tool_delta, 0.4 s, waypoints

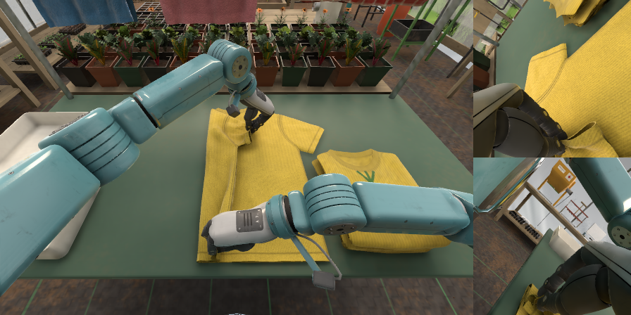R -37 398 113, -37 93 0, -93 -37 0, 0, tips 15 41 125, 21 52 126, 3 46 125. L 43 392 441, -23 96 14, -94 -18 -28, 0, tips 12 -42 124, 22 -49 125, 3 -46 124. Base. Head 0 50. Camera 435, 0 77 64, 100 0 0

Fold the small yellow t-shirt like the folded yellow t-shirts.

R500494506494500500500t504535482i497477488m503491494 L504494513496499501500t507467483i496522488m503510494 B500500500 E500500
